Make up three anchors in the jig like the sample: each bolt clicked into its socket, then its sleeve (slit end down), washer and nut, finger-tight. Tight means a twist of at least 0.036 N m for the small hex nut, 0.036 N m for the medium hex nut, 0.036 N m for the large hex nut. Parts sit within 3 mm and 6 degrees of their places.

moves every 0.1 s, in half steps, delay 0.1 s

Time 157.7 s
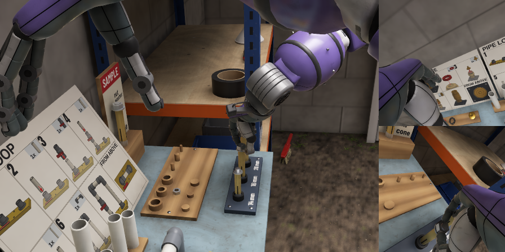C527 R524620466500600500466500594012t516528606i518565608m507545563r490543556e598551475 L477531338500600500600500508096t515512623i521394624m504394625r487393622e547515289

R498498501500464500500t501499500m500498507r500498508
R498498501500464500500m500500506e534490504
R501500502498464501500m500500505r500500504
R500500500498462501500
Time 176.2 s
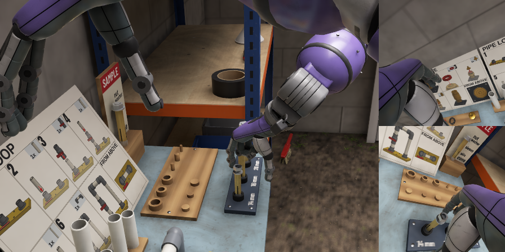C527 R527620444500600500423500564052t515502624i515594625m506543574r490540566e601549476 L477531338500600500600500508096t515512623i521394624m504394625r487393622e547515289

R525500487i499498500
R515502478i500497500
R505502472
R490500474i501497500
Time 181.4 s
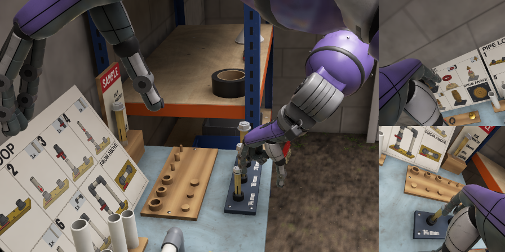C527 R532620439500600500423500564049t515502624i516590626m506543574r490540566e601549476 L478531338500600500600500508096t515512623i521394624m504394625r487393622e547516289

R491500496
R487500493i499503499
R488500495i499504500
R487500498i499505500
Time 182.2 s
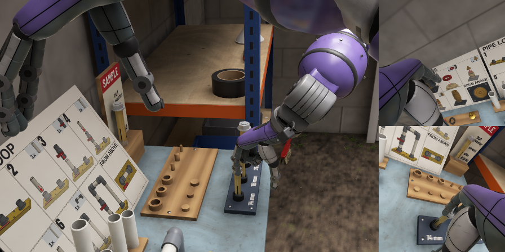C527 R528620438500600500423500564050t515502624i515591626m506543574r490540566e597552475 L477531338500600500600500508096t515512623i521394624m504394625r487393622e547516289

R491500509
R492500511
R495500512i499500500
R498500513
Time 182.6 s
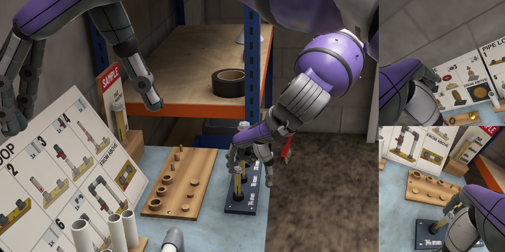C527 R526620439500600500423500564052t515502624i516595625m506543574r490540566e597552475 L477531338500600500600500508096t515512623i521394624m504394625r487393622e547516289

R500500512i499498500
R502500512
R504500511i500497500
R506500511
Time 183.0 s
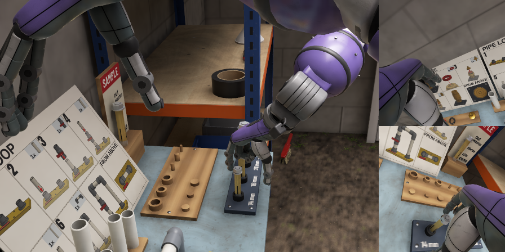C527 R525620442500600500423500564052t515502624i515594625m506543574r490540566e599551475 L477531338500600500600500508096t515512623i521394624m504394625r487393622e547516289

R508500510
R511500508i500498501
R512500505
R513500502
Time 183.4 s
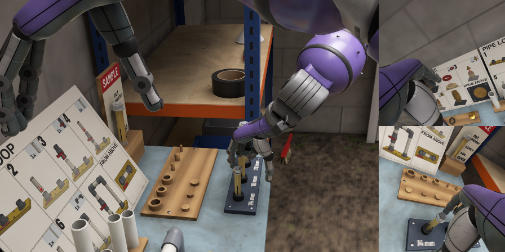C527 R527620444500600500423500564051t515502624i515593625m506543574r490540566e601549476 L477531338500600500600500508096t515512623i521394624m504394625r487393622e547516289

R512500500
R510500501i501497500
R509500504
R507500505
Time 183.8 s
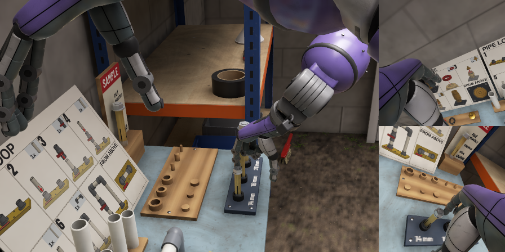C527 R529620445500600500423500564051t515502624i515593626m506543574r490540566e603548476 L477531338500600500600500508096t515512623i521394624m504394625r487393622e547516289

Ri500498500
Ri499500500
hold
Ri500502500
R501500497
R501500493
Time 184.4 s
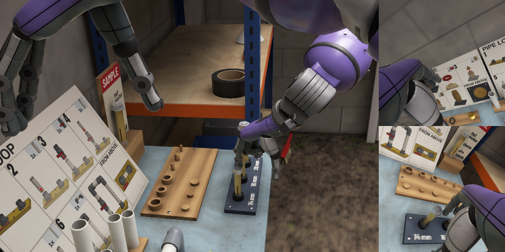C527 R530620445500600500423500564050t515502624i515591625m506543574r490540566e604547476 L477531338500600500600500508096t515512623i521394624m504394625r487393622e547516289

R503500489
R506500490
R508500489
R507500487i501498500
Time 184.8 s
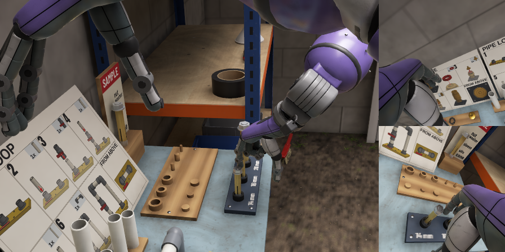C527 R531620444500600500423500564051t515502624i514593625m506543574r490540566e604547476 L477531338500600500600500508096t515512623i521394624m504394625r487393622e547516289

R505500488
R500500488i501498500
R498500488
R497500486
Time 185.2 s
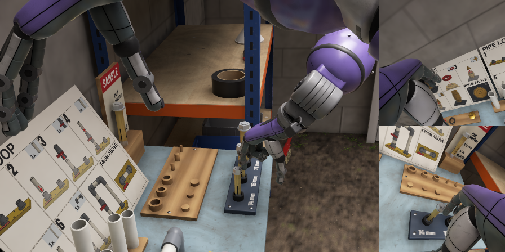C527 R532620442500600500423500564050t515502624i514591625m506543574r490540566e603548476 L478531338500600500600500508096t515512623i521394624m504394625r487393622e547516289

R495500487
R492500489i502503500
R491500491
R490500494
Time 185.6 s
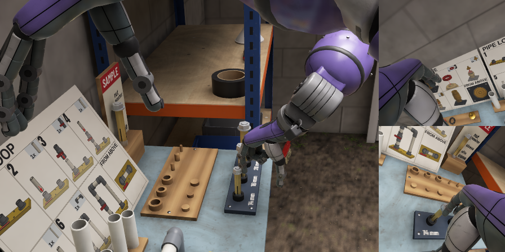C527 R531620439500600500423500564049t515502624i515589625m506543574r490540566e601549476 L477531338500600500600500508096t515512623i521394624m504394625r487393622e547516289

R489500497i500504500
R487500498
R486500499i500506500
R485500501
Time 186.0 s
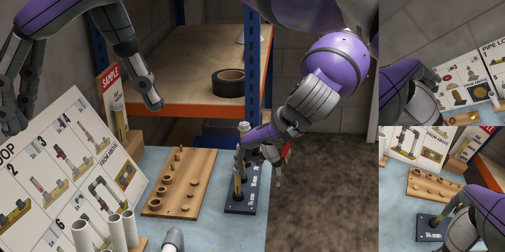C527 R529620438500600500423500564049t515502624i516588626m506543574r490540566e598551475 L478531338500600500600500508096t515512623i521394624m504394625r487393622e547516289

R485500506i500508499
R489500508i499503499
R491500509
R492500511
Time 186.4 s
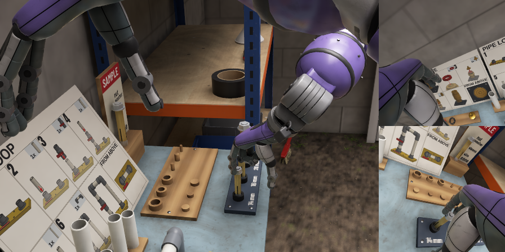C527 R527620438500600500423500564051t515502624i516593626m506543574r490540566e597552475 L477531338500600500600500508096t515512623i521394624m504394625r487393622e547516289

R495500512i498501500
R497500511
R500500512i500497500
R501500511
